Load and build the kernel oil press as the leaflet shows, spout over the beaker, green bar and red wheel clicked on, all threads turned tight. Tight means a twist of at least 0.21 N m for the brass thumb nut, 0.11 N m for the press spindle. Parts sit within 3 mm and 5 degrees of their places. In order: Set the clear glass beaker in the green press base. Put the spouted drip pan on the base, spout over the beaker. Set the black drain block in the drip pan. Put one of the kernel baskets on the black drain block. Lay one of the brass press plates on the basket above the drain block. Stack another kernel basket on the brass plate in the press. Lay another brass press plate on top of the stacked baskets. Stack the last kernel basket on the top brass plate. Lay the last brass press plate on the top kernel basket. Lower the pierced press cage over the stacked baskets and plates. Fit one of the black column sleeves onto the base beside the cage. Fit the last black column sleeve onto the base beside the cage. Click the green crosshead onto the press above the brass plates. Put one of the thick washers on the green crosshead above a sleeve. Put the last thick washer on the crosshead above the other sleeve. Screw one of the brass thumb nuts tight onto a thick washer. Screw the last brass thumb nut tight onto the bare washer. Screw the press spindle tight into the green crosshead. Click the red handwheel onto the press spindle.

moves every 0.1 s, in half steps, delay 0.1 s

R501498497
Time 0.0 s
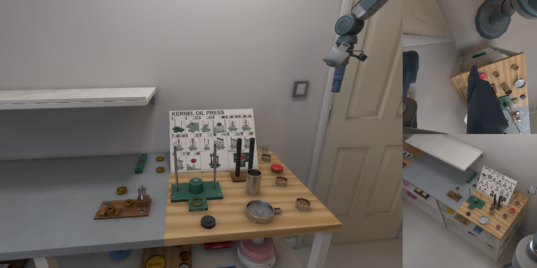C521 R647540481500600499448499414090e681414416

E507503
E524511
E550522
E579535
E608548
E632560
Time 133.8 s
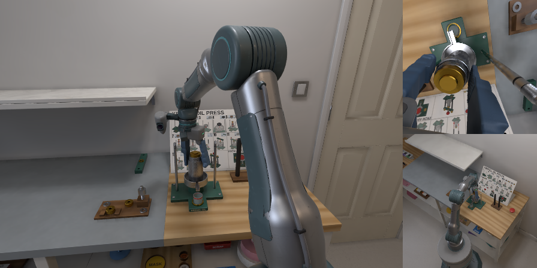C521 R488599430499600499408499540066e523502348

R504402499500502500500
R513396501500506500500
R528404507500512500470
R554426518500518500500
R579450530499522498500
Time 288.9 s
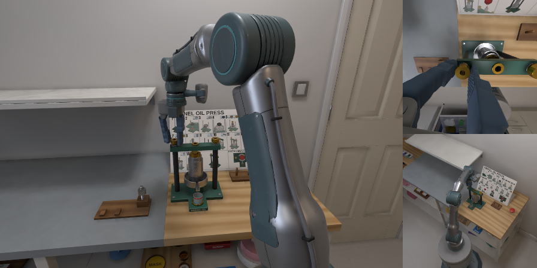C521 R480577424500600499596500472028e523499340

R493496488501618502500
R491496490500618503500
R489496492500616503500
R489496495501616503500
R488496498502618502500
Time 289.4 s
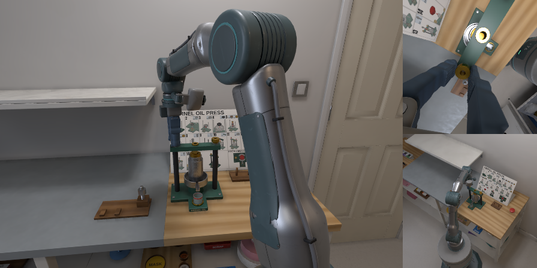C521 R477577422500600500523500403028e522498339

R488496500502618504500
R489496505503618503500
R492496506504618503500
R493496508501618502500
R495496509502614501500
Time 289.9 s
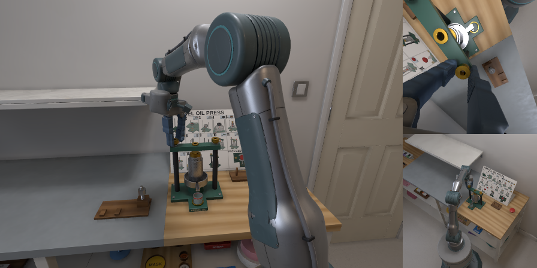C521 R474577423500600500426500433028e521499340

R498496508502594501500
R501496504502568501500
R502496502502538500500
hold
hold
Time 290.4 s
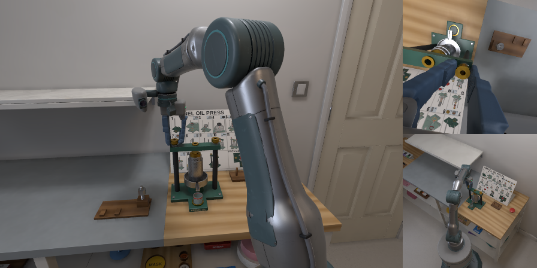C521 R473577425501600501400501499028e519500342

hold
R502496494500476500510
R502496490500448500509
R502496486500418500500
R506496485500396500500
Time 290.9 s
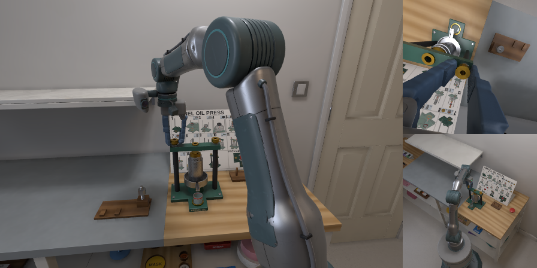C521 R473577424500600501401500483031e520500342

R511496484500384500500
R514498487501382498500
R516498490501382498500
R517498492499384498500
R518498495499384498500
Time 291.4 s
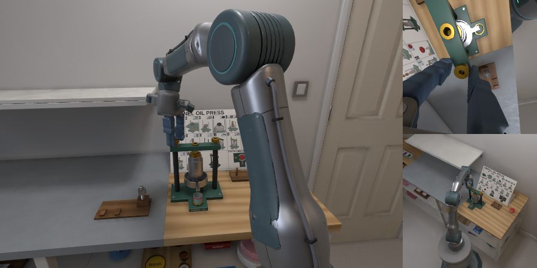C521 R475577421499600501461501408037e522498338

R518498499500382498500
R518496504502382498500
R517496507500382498500
R514498508501382498500
R512498511501382498500
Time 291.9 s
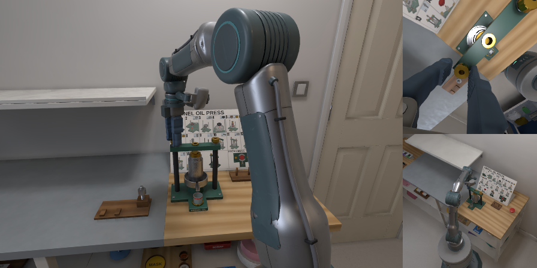C521 R479577422499600499562500421037e523498339

R508498512502382499500
R505496513502386499500
R501498510500406500500
R498498506500436500482
R500498500502488500500
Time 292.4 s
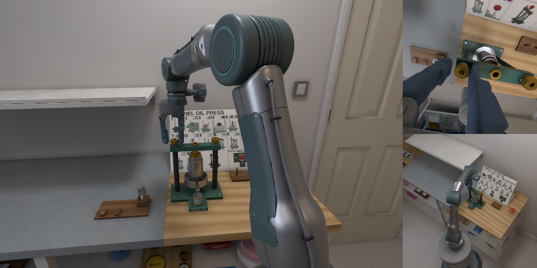C521 R480577426500600499600500510037e522499342

R501496494502536500500
R500496488502578502500
R500496484500604502500
R497496484500616502500
R495496485499618502500
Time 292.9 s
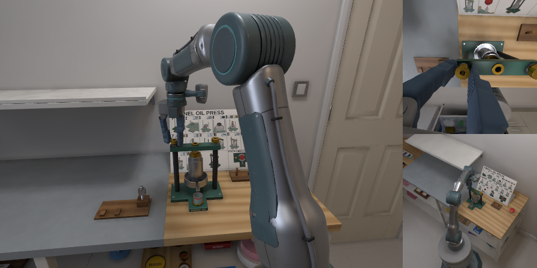C521 R480577424500600500596500473028e523499340

R492496486499618503500
R489496488500618503500
R489496492500618503500
R487496494501618503500
R488496498501618504500
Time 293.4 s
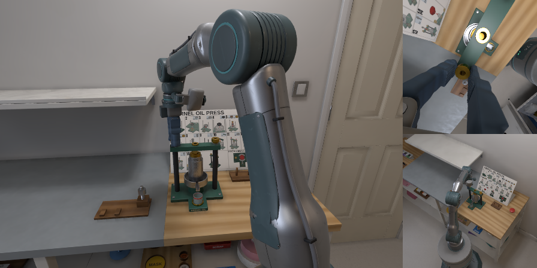C521 R477577422500600500523500403028e522498339

R488496500502618504500
R489496505503618503500
R490496507503618501500
R493496508501616502500
R495496509503612503500
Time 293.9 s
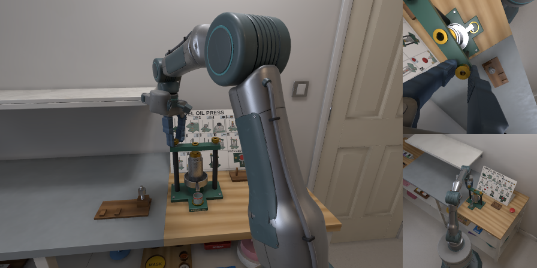C521 R474577423500600500426500433028e520499340

R498496508504594502500
R500496506502570501500
R502496502502538500500
hold
R502496498500502500500
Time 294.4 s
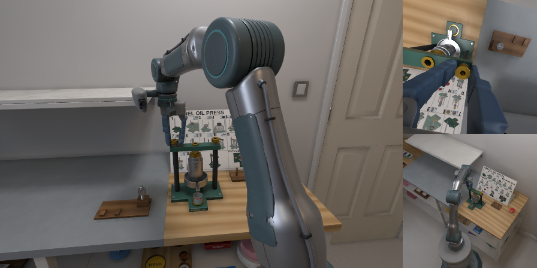C521 R473577425500600501400500500028e519500342

hold
hold
R502496494500476500510
R502496490500448500509
R502496486500418500500
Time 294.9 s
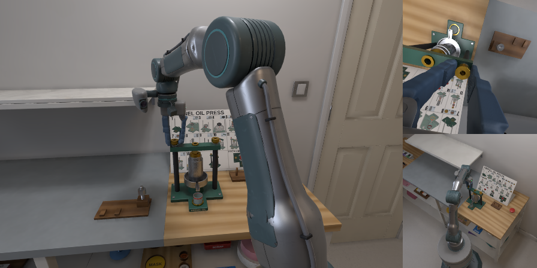C521 R473577425500600501401500489028e520500342

R506496485500396500500
R511498485501384498500
R514498487499382497500
R516498490500382497500
R518498493499382498500
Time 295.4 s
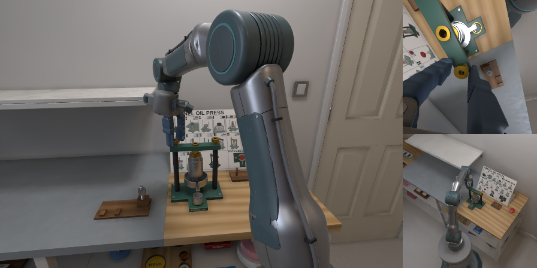C521 R474577422499600501452500412037e521499339

R518496495499382498500
R518496499500382498500
R518498502500382498500
R517498506500384498500
R514498508501384498500
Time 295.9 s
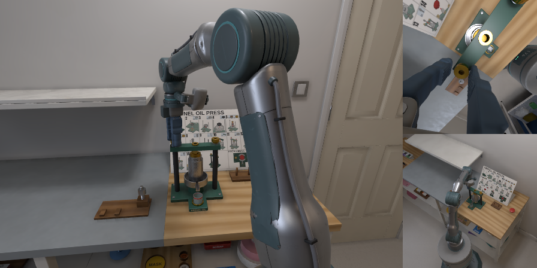C521 R479577422499600499553500415037e523498338

R512498511501382498500
R506498513500382500500
R505496513500386500500
R501498510502406499500
R500498506502436500482
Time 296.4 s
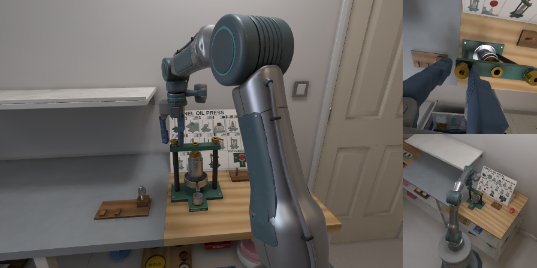C521 R480577425500600498600500503037e522499341

R500498500502486500500
R501496494502536502500
R501496488502578502500
R500496484500604502500
R497496484500616502500
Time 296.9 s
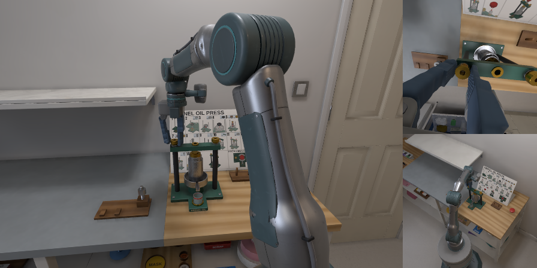C521 R480577425500600500599500483028e523499341

R495496485499618502500
R493496488499618503500
R491496490500618503500
R489496492500618503500
R489496495500618504500
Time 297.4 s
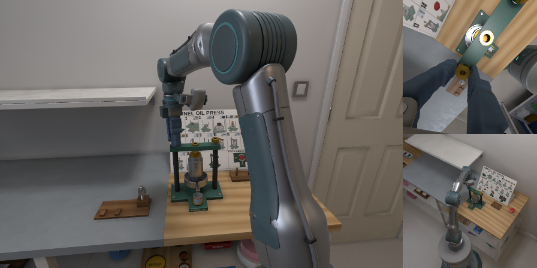C521 R477577422500600500533500406028e522498339

R488496498501618504500
R488496500502618502500
R490496502502618501500
R489496505502618504500
R492496509503620503500
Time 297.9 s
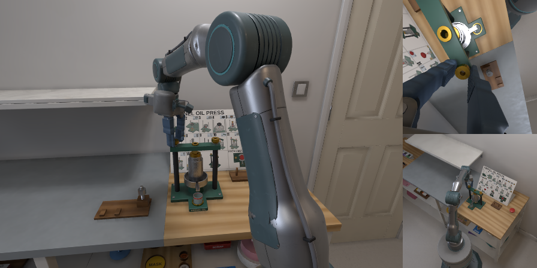C521 R474577422500600501435501424029e521499339

R495496512500618503500
R499498511502598501500
R502498507502572501500
R504498503502540500500
R502498500500516500500
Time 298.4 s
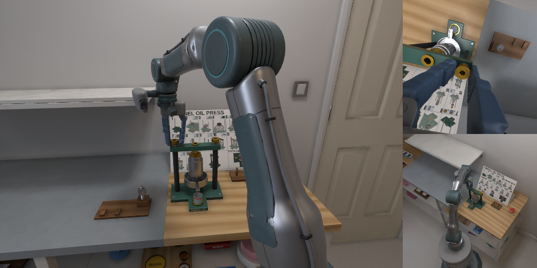C521 R473577425500600501400500497029e520500342

R502498498
hold
R502498496500496500510
R502498494500476500509
R502498490500452500500
R505496486500420498500
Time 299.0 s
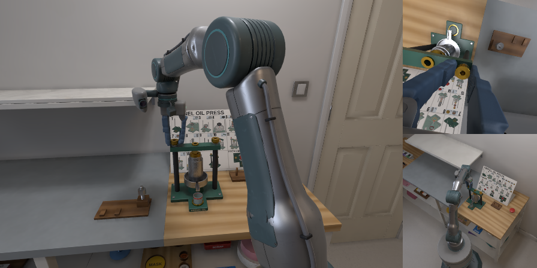C521 R473577425500600501400500494030e520500342

R506496485500398498500
R508496486500386500500
R513498488500384500500
R516498490501386498500
R518498491500386497500
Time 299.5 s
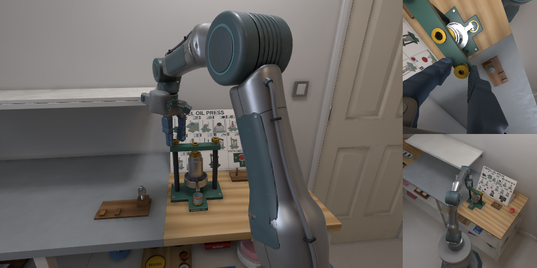C521 R474577422499600501441500419037e521499339

R518496495499386498500
R516498499499388498500
R514498503500408498500
R510498503500436498482
R504498501501484498500
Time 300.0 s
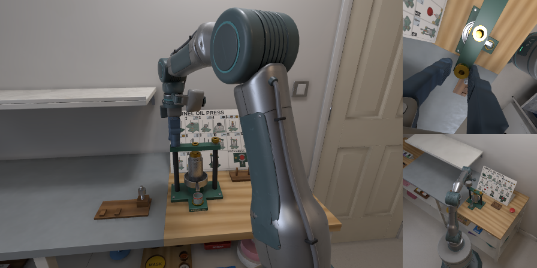C521 R478577421499600500534500406037e523498338

R497496497502530501500
R494496495502568501500
R491496495501592503500
R490496498500602502500
R490496500500604502500
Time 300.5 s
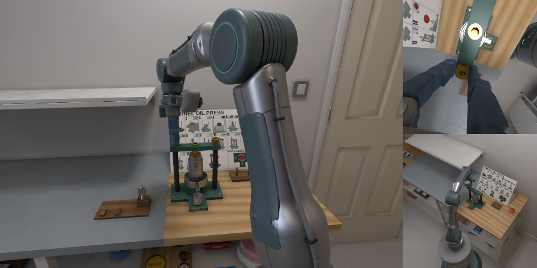C521 R477577421499600500505501400029e522498338

R488496502500604502500
R491496505503606501500
R493496507501606502500
R495496507501602501500
R497498508502586501500
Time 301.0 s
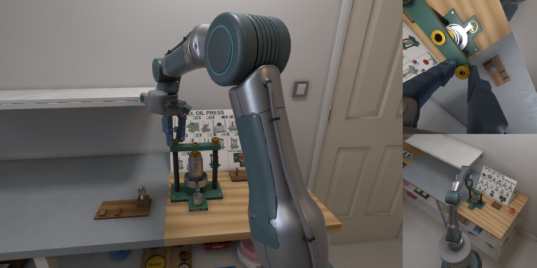C521 R474577423500600501423500436029e521499340

R500498504502564501500
R501498503502542501500
R502498500502528500500
R502498500500516500500
hold
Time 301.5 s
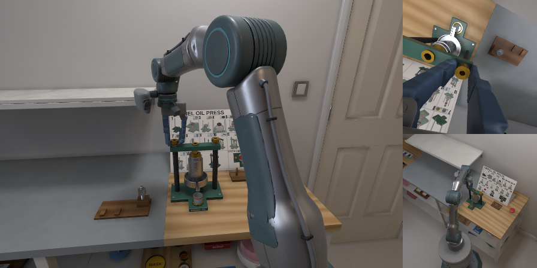C521 R473577424500600501402500482029e520500341

hold
R502498500502516500500
R502498502502530500500
R502496500500524500500
R502496498500510500500
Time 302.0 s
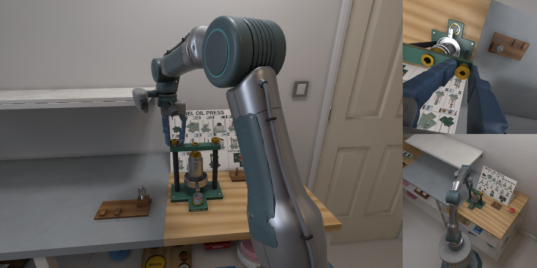C521 R473577425500600501400500494029e520500342

hold
hold
R502496498500502500510
R502496498500502500509
hold
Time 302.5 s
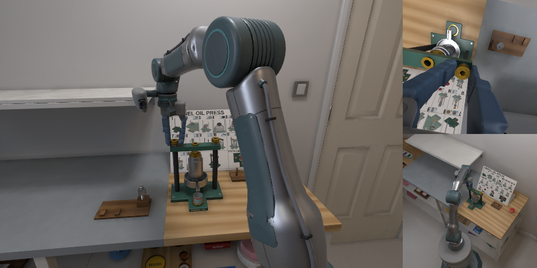C521 R473577425500600501400500499029e520500342

hold
R504498498
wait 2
R502474498
R498452496500498500500
R486452484500492500500
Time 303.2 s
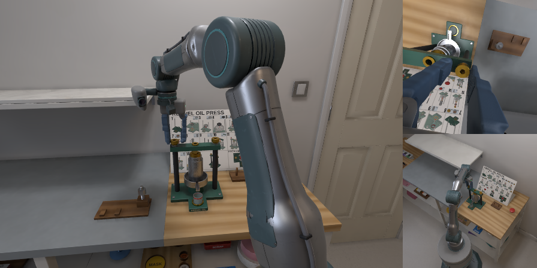C521 R472574425500600501400500499037e520500342

R470470470500482500500
R451482455500470500500
R441492445500458500500
R440518443500450500500
R446544450498444500500
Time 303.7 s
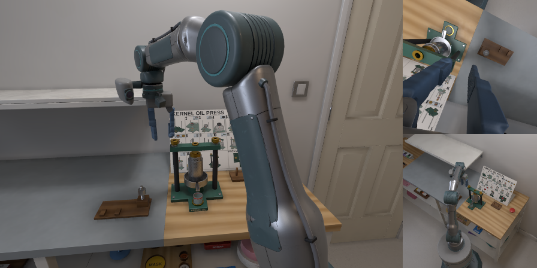C521 R461569415500600501403500474037e518499338

R457566459498440499500
R465578468498438499500
R470586474500438500500
R474588478500440500500
R477590481500444500500
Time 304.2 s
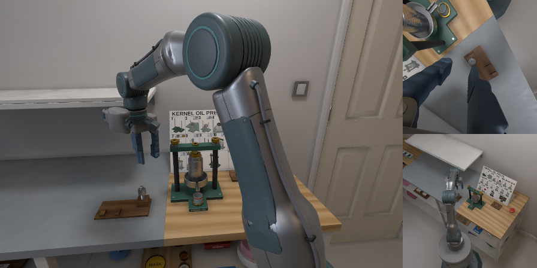C521 R451588406500600501431501427037e513500337

R480586483499450501500
R487570487498464501500
R492550491500478500500
R496524493500490500500
R500506496
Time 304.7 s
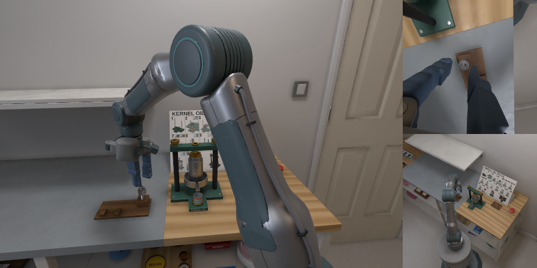C521 R446607403500600500460500409037e507503340

R502496499501500502500
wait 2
R504498498
hold
R502504499
R501512497
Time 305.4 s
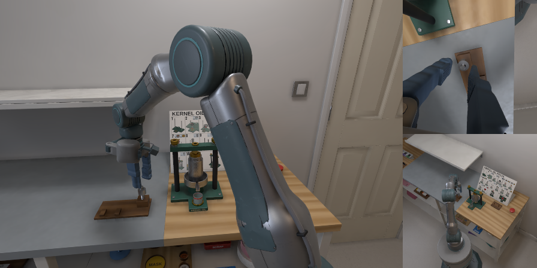C521 R446608403500600500460500408037e507503340

R501530497
R501546497
R502546499
R503528501500500500500
R504510500
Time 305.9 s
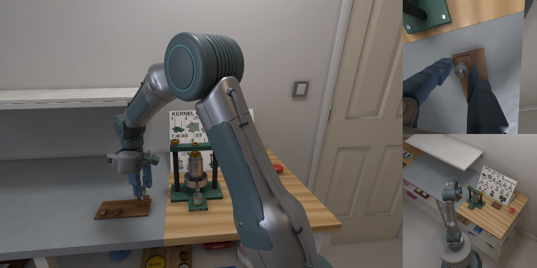C521 R446617403500600500460500408037e504505343

R504500503
R503498501500500500479
hold
hold
hold
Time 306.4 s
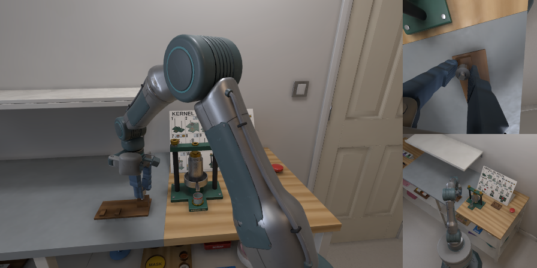C521 R446618404500600500460500408027e504506344

hold
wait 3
R502472499
R502446499
R504428498
R505426497500496500500
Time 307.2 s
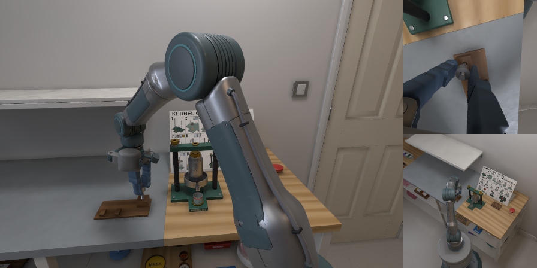C521 R446613404500600500460500408026e505505342

R511422499502480499500
R521418501504462500500
R538418503504446500500
R552420505504436499500
R559428509505432496500
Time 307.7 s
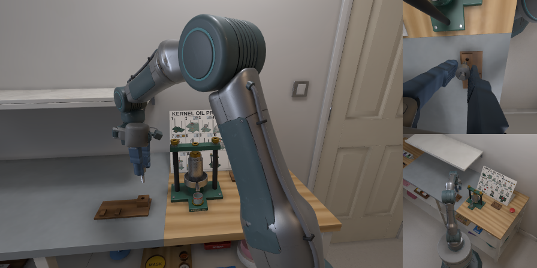C521 R450594404499600502483502401026e512500336

R563434509507428494500
R566440511507426495500
R567442512506424496500
R566446515506424494500
R567448517507424493500
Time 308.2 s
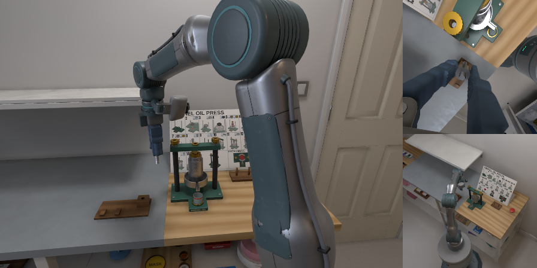C521 R466577407499600506547506412026e523495328

R568450519508426491500
R568450524508426492500
R569454534507426492500
R569458543506428492500
R567472553506434489500
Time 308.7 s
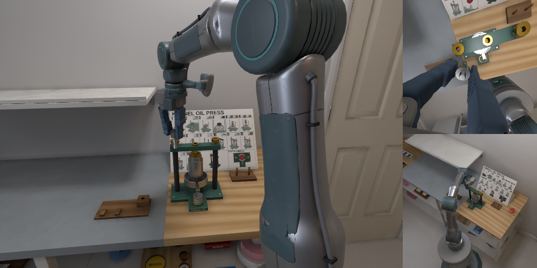C521 R483565414498599511592506462026e530493324

R563484557507440490500
R551496551505454493500
R536500538505470496500
R518502521504484497500
hold
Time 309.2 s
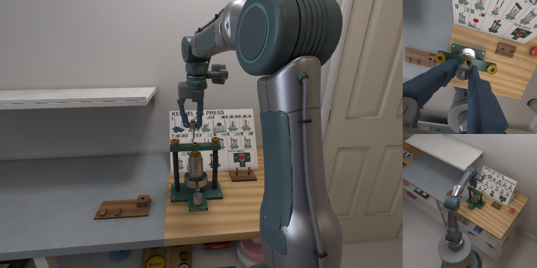C521 R497562428498599514600500508026e531494329

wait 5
R501498498
hold
hold
hold
R502506496
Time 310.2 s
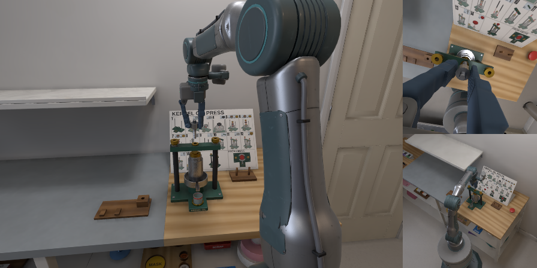C521 R498562429499599515599500510026e531494330

R502516496
R501516498
R501510498
R501506498
R501504498
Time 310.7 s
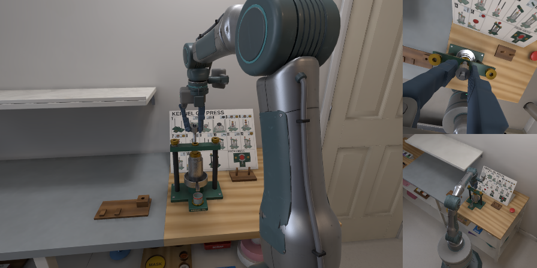C521 R498566428499599515599500510026e531494330

R501502498
hold
hold
R502500494500524500500
R503500493500554500500
R502502488500586500500
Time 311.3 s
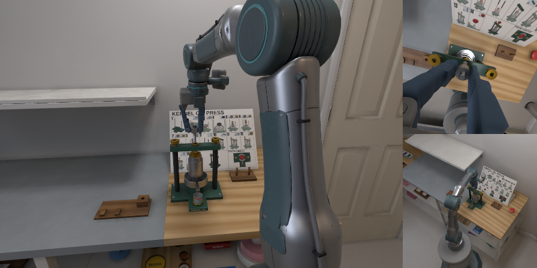C521 R498566428499599515600500505026e531494330

R500502486500608500500
R497502486500622500500
R495502489500624500500
R492502489500624500500
R490504490500624500500
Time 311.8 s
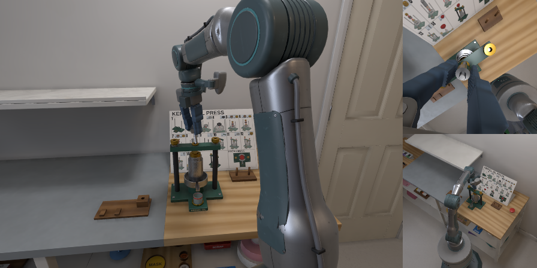C521 R497567425511599510562501422026e528495332

R489504494498624502500
R488504496498624501500
R490504500498624501500
R490504502499624501500
R492506503498624504500
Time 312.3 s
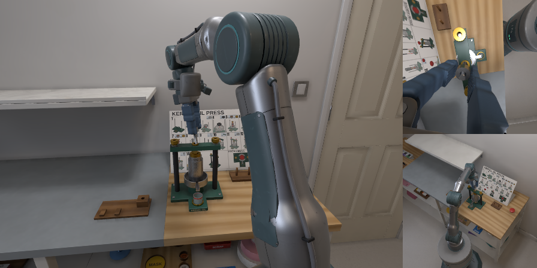C521 R493567425514599495458501409026e524499342

R494506506499624504500
R495506507499622504500
R498506508498622504500
R501506508498624504500
R500508510499624504500
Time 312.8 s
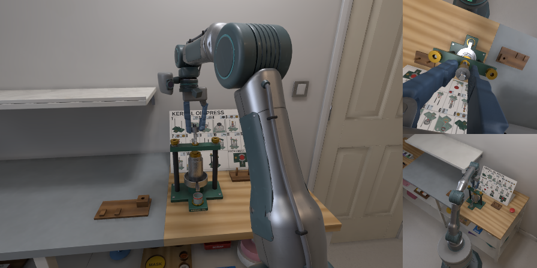C521 R492567427501599486400501497026e524501347

R501508508499624503500
R503510508499624503500
R505510507502624504500
R512510507502624504500
R512510503501624503500
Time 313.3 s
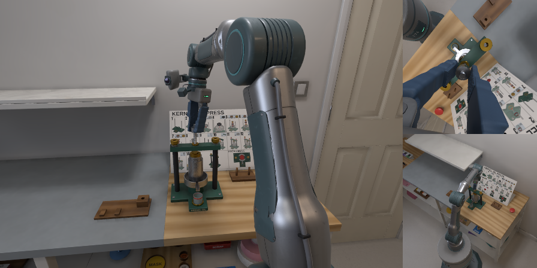C521 R493566430487599493453500588026e528499344

R512510501501624502500
R512510498502624500500
R511510496502620500500
R508510494502598499500
R507510495502572499500
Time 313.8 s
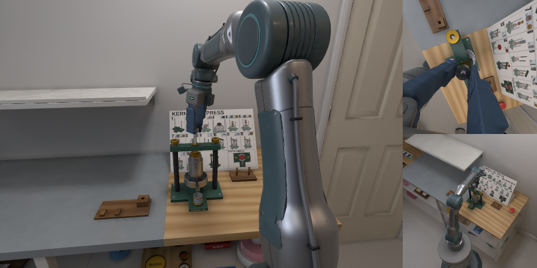C521 R496567430487599508557501582026e531496335

R503506497501540499500
R501502498
hold
hold
R500494500
R500484500501498498500
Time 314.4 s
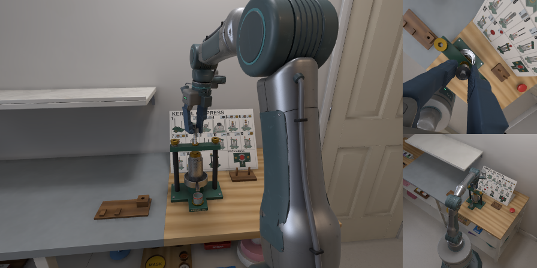C521 R497567430491599512581501559026e532495332

R502468501504484498500
R503448502507468495500
R506420501508448494500
R508398500509432493500
R514386498508422492500
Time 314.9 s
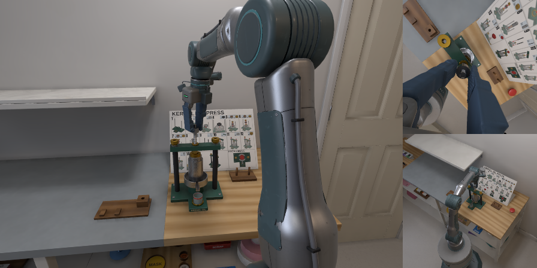C521 R497564430493599511567496574027e532495332

R513416499507420490500
R504452505504436491500
R501476501
hold
hold
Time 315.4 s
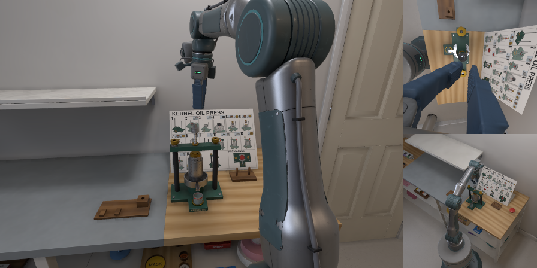C521 R499545431493599513517489598016e532495333

hold
R501482496501484499521
R503464492501466496500
R505454487503446492500
R507456484502432490500
